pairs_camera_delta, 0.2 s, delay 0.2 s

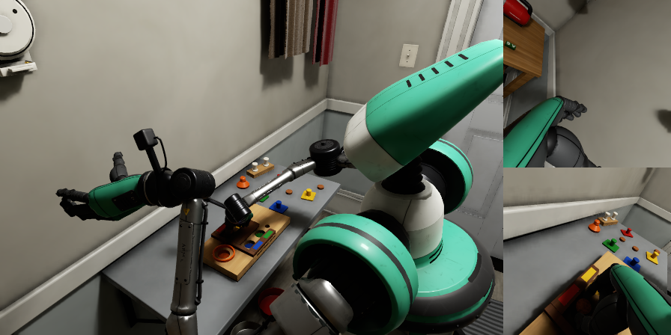R -73 210 1093, -25 80 55, 27 -49 83, 13, tips 15 27 124, 15 65 126, 6 45 64, -10 43 57, -22 41 52. L -299 16 612, -66 -34 68, 69 -62 37, 96, tips 15 12 123, 21 -106 124, 4 -106 125, -13 -107 122, -28 -104 102. Base. Camera 771, -1 -87 -50

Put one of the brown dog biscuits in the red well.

R: position x=-1 y=+1 z=-2 rotation rx=+0.0 ry=+0.0 rz=-0.1 grip=-13 thumb thumb_x=+0 thumb_y=+6 thumb_z=-1 index index_x=+1 index_y=-6 index_z=-1 middle middle_x=+0 middle_y=+0 middle_z=+2 ring ring_x=+0 ring_y=+0 ring_z=+1 little little_x=+1 little_y=+0 little_z=+1 | L: position x=+0 y=+0 z=+0 | base forward=+0 left=+0 turn_left=+0.0
